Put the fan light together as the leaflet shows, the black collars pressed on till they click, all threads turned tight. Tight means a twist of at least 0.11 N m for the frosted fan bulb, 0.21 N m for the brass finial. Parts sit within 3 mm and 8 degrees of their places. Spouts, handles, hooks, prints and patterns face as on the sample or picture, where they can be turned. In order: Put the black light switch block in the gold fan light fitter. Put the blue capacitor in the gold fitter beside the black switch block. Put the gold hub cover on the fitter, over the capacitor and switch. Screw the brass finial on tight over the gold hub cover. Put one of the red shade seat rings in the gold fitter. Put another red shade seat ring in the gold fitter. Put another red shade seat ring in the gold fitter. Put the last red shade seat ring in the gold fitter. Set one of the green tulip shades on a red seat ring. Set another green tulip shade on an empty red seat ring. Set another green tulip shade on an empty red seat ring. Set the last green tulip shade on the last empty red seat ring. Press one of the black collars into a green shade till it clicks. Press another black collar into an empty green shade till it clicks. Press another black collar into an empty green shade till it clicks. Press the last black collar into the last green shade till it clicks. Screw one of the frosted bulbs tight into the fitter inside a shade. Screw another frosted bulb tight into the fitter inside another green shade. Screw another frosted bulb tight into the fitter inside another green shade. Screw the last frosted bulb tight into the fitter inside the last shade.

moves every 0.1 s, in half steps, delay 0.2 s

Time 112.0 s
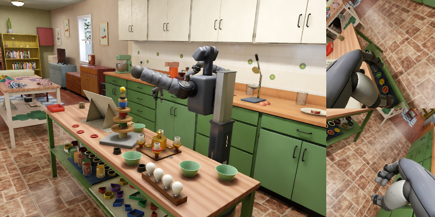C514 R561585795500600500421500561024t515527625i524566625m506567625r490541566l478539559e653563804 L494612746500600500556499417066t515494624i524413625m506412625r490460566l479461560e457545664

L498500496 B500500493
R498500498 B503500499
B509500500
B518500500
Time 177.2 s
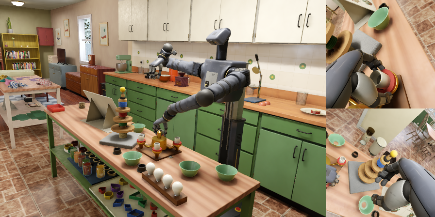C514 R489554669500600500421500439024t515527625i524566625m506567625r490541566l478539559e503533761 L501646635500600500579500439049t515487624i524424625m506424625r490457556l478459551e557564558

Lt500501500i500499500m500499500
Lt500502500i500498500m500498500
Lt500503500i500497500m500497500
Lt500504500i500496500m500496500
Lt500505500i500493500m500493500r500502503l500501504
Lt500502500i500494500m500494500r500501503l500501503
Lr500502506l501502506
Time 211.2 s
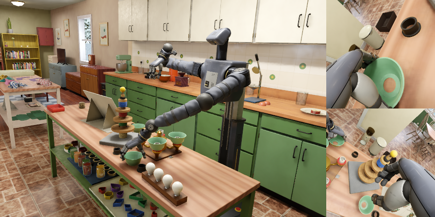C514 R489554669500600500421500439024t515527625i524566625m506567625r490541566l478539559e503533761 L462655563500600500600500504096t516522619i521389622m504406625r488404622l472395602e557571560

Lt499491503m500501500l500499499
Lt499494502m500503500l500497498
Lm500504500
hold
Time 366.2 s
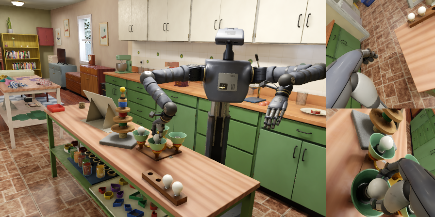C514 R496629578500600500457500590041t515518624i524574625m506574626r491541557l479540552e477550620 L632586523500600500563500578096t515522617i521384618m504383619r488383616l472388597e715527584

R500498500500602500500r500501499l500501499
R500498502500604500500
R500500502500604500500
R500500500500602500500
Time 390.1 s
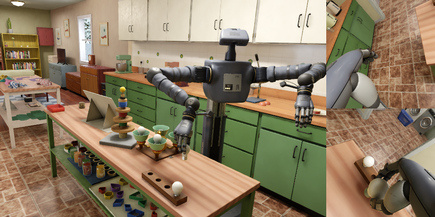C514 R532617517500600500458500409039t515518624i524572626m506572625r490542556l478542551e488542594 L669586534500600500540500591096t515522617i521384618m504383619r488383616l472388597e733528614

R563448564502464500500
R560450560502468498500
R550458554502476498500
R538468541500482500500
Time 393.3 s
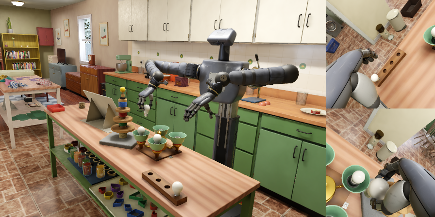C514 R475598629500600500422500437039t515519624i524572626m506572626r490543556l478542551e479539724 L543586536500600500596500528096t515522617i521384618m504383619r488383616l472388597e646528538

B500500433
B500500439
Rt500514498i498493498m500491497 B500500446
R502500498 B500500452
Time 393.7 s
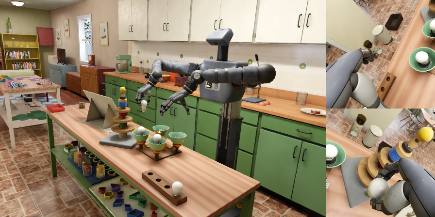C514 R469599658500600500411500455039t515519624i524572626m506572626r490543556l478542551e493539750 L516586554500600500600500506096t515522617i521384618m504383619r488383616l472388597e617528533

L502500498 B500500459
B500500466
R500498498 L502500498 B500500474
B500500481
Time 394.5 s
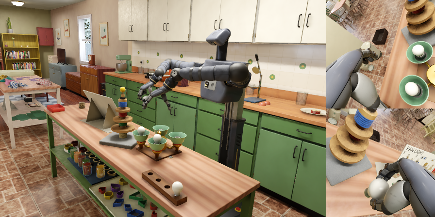C514 R470599687500600500403500475039t514518624i523572625m506572625r490543556l478542551e513538772 L495586575500600500599500485096t515522617i521384618m504383619r488383616l472388597e590528534

hold
hold
R506502490500498500500
R513506477500494500500
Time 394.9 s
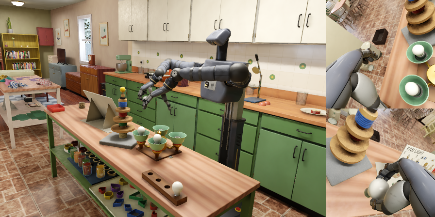C514 R470599686500600500403500475039t514518624i523572625m506572625r490543556l478542551e512538772 L495586575500600500599500486096t515522617i521384618m504383619r488383616l472388597e590528534

R524510459500488500500
R534512443500482500500
R543516428500476500500
R549520420500472500500
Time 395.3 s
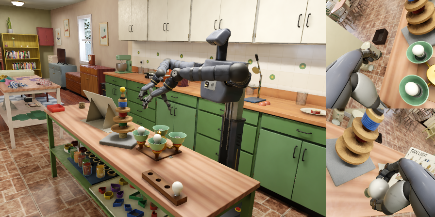C514 R473600682500600500404500470039t514518624i523572625m506572625r490543556l478542551e509538769 L495586575500600500599500486096t515522617i521384618m504383619r488383616l472388597e590528534

R551522416500470500500e451492432
R551524416500466500500e455494430
R547526420500466500500e459500434
R545528426498466500500e467510437
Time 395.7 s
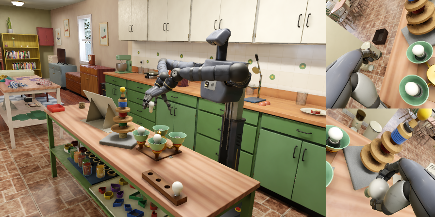C514 R483604666500600500412500452039t514518624i523572625m506572625r490543556l478542551e499537756 L495586575500600500599500486096t515522617i521384618m504383619r488383616l472388597e590528534

R541530432498466500500e472510443
R540536438500464500500
R534536443500464500500
R530538449500468500500
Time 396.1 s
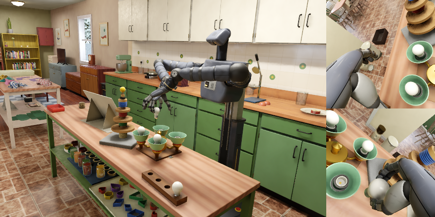C514 R492610649500600500427500432039t514518624i523572625m506572625r490543556l478542551e492538742 L495586575500600500599500486096t515522617i521384618m504383619r488383616l472388597e590528534

R524534459498472500500
R519528469498478500500
R511520480500484500500i500494499
R508514488500490500500
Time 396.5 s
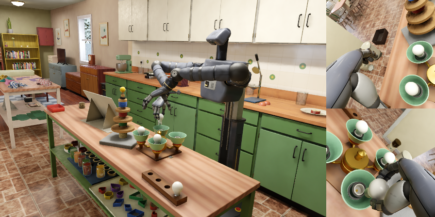C514 R499618638500600500446500416039t514518624i523572625m506572625r490543556l478542551e488542732 L495586574500600500599500486096t515522617i521384618m504383619r488383616l472388597e590528534

hold
R502502500498498500500
hold
hold
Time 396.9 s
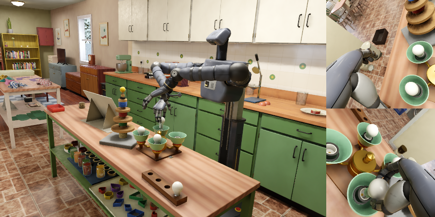C514 R501621635500600500453500412039t514518624i524572625m506572625r490543556l478542551e488544728 L495586575500600500599500486096t515522617i521384618m504383619r488383616l472388597e590528534

R500500500
R500504498
R500508498502500498500
R500510500
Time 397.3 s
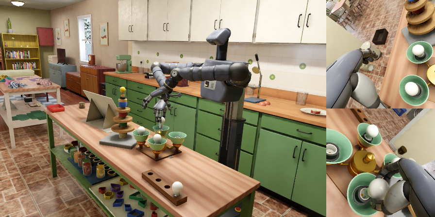C514 R501621635500600499453499411039t514518624i524572625m506572625r490543556l478542551e488544729 L495586575500600500599500486096t515522617i521384618m504383619r488383616l472388597e590528534

R498510500502500500500
R500510500
R500510500
R500510500
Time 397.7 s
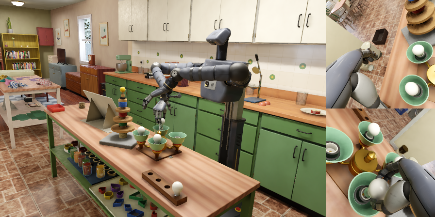C514 R501623635500600501454501411039t514518624i524572625m506572625r490543556l478542551e488545728 L495586575500600500599500486096t515522617i521384618m504383619r488383616l472388597e590528534

R500510500
R500510500
R500510500
R500510500
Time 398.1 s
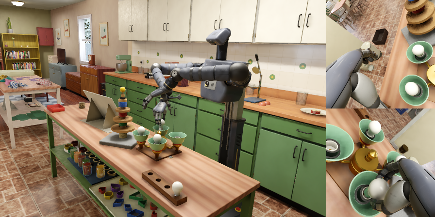C514 R501626635500600501453501411039t514518624i524572625m506572625r490543556l478542551e487546727 L495586575500600500599500486096t515522617i521384618m504383619r488383616l472388597e590528534

R502510500
hold
R500502500
hold
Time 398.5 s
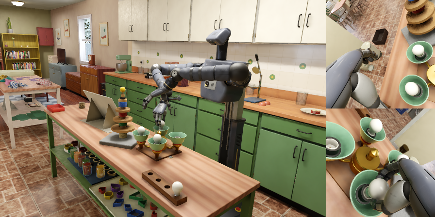C514 R501628635500600501453501411039t514518624i524572625m506572625r490543556l478542551e487548727 L495586575500600500599500486096t515522617i521384618m504383619r488383616l472388597e590528534

hold
Re498482488
Re495454472 Le502502500
Re494434462
Re498432456
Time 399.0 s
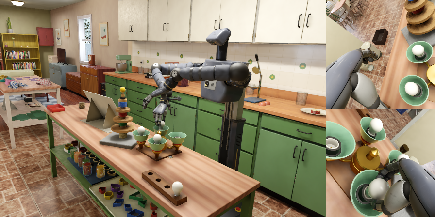C514 R501628635500600501453501411039t514518624i524572625m506572625r490543556l478542551e487546726 L495586575500600500599500486096t515522617i521384618m504383619r488383616l472388597e590528534

Re502434452
Re506436450
Re510440446
Re512448449
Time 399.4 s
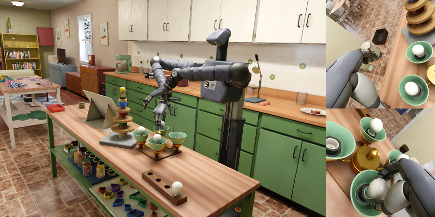C514 R501628635500600501453501411039t514518624i524572625m506572625r490543556l478542551e487533717 L495586575500600500599500486096t515522617i521384618m504383619r488383616l472388597e590528534

hold
hold
hold
R500502500500542500500e488546510
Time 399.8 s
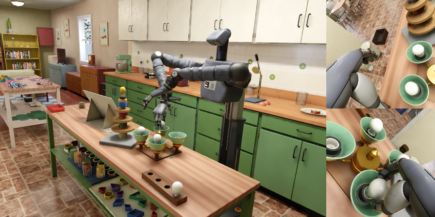C514 R501628635500600501453501412039t514518624i524572625m506572625r490543556l478542551e489523708 L495586574500600500599500486096t515522617i521384618m504383619r488383616l472388597e590528534

R500504500500586500500e480596511
R498504502500604500500t502513498i499496499m500493497
R498504502500604500500i499497500m500493498
R500502500502604500500t501512498m500494498
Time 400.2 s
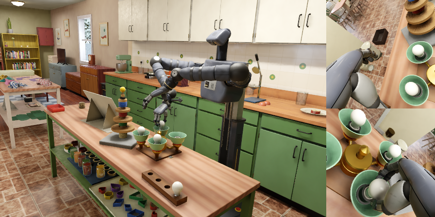C514 R501628635501600500423501436038t514518624i524571625m506571625r490543556l478542551e487532710 L495585575500600500599500486096t515522617i521384618m504383619r488383616l472388597e590528534

R500502500502604500500
R500502500500604500500t501511498e515538425
R500502500500606500500
R500502500502606500500
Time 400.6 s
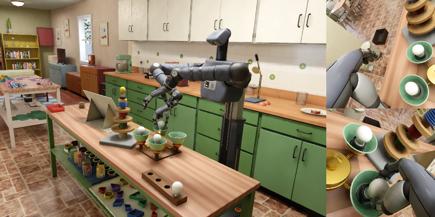C514 R500628635501600500400501506039t514518624i523572625m506571624r490543556l478542551e487544697 L495586574500600500599500486096t515522617i521384618m504383619r488383616l472388597e590528534

R500502500502604500500e514536459
R500502500500604500500e514512459
R500502500500604500500e513496463
R500502500500604500500
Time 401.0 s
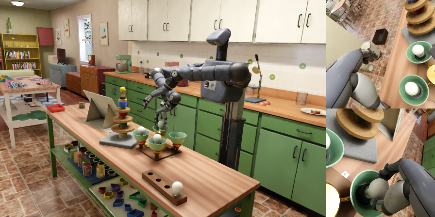C514 R500629635501600499432501574039t514518624i523571625m506571624r490543556l478542551e490551686 L495586575500600500599500486096t515522617i521384618m504383619r488383616l472388597e590528534

R500502500500606498500
R500502500498606498500
R500502500498604500500t502510499
R500502500500604500500e493518528
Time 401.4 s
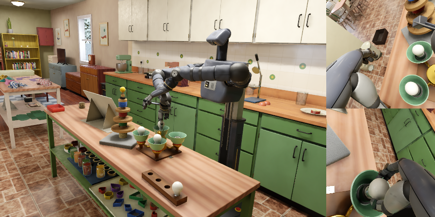C514 R501629636500600499502501600038t514518624i523572626m506572624r490543556l478542551e492554682 L495586575500600500599500486096t515522617i521384618m504383619r488383616l472388597e590528534

R500502500500606498500
R498502498498606498500
R498502500498604500500
R498502500500604500500
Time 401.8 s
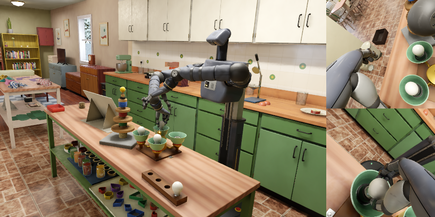C514 R501629635499600500571501571038t515518624i523572626m506572624r490543556l478542551e491558688 L495586574500600500599500486096t515522617i521384618m504383619r488383616l472388597e590528534

R498502500500606500500e491520584
R498502500498606500500
R498502500498598500500t500507499i500497499m500495499
R498500500498566498500t500502500i500499500m500498500
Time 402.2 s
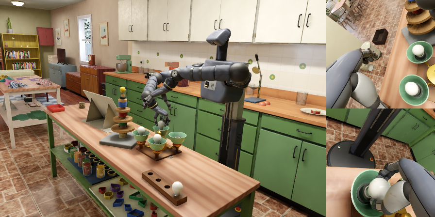C514 R501629635498600501600502503038t515519624i523572626m506572624r490543556l478542551e488562702 L495586574500600500599500486096t515522617i521384618m504383619r488383616l472388597e590528534

R498500500498524498500t500499500i500501500m500501500
R500502500498468500500t500498500i500502500m500502500
R500500500500422500500t500497500i500503500m500503500
R500498500500398500500t500496500i500504500m500504500
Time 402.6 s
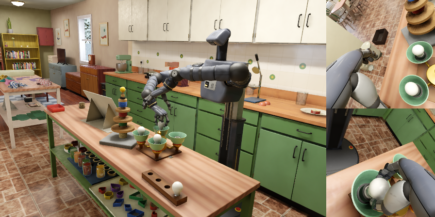C514 R501629635499600500595501468041t515518624i523574626m506574625r490543556l478542551e488563715 L495586575500600500599500486096t515522617i521384618m504383619r488383616l472388597e590528534

R500498498500394500500t500496500i500507500m500506500r500498503l501498502
R500498500500394500500r500497504l501497504
R500498500502394502500i500503500r500498507l500499504
R500498500502396502500l500499503
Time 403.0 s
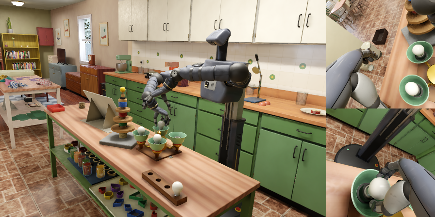C514 R501629635500600499592501539051t514513624i524580626m506580625r490542558l478541552e489562699 L495586574500600500599500486096t515522617i521384618m504383619r488383616l472388597e590528534

R500498500500396500500r500500504e510464446
R500498500500394500500l500500502e508454452
R500498500500394500500r500500502l500500502
R502498500502396500500
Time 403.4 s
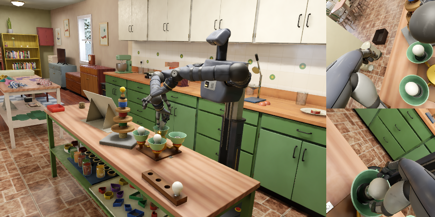C514 R501629635500600499538501592053t514513624i524581626m506581625r490540564l478539556e491558685 L495586574500600500599500486096t515522617i521384618m504383619r488383616l472388597e590528534

R500498500502396502500l500500502
R500498500500396502500l501500502
R500498500500396500500
R500498502500396500500
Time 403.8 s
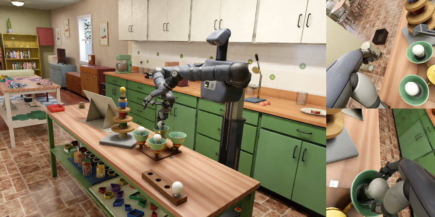C514 R501628635500600500462500592054t514512624i524581626m506581625r490540566l478539559e492550680 L495586575500600500599500486096t515522617i521384618m504383619r488383616l472388597e590528534

R500498502500396500500
R500498500500396500500e486476547
R500498500500396500500
R500500500500398500500
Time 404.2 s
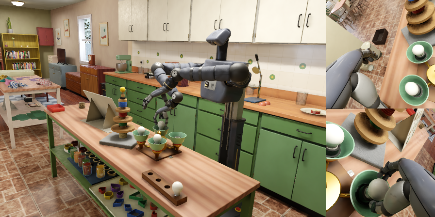C514 R501628635500600500408500539054t514512624i524581626m506581625r490540566l479539560e491541684 L495586575500600500599500486096t515522617i521384618m504383619r488383616l472388597e590528534

R500498500500398500500
R500498500500396500500e489478586
R500496500500402500500t501505500i500496499m500496500e488508609
R498498502498434500500i500495499e493524588
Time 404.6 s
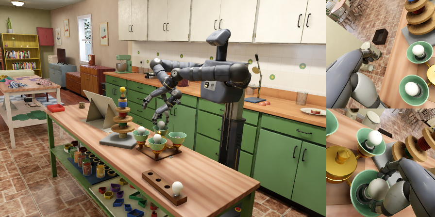C514 R501628635500600501406500465054t514512624i524581626m506581625r490540566l479539560e488535697 L495586575500600500599500486096t515522617i521384618m504383619r488383616l472388597e590528534

R498502502498470500500t500505500i500495500m500495500e498524548
Rt500504500i500496500m500496500
R500500498t500499500i500496500m500496500
Rt500501500i500500501m500499500
